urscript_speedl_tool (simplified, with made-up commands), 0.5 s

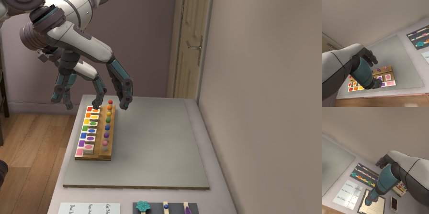R -125 333 705, 0 100 0, 100 0 7, 119, tips 21 -14 152, 30 130 154, 6 130 155. L -208 511 1029, 0 100 0, -94 0 -33, 60, tips 21 -18 153, 34 -98 154, 9 -98 154. Base. Camera 722, 3 44 90, 100 -8 0

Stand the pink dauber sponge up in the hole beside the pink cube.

halt
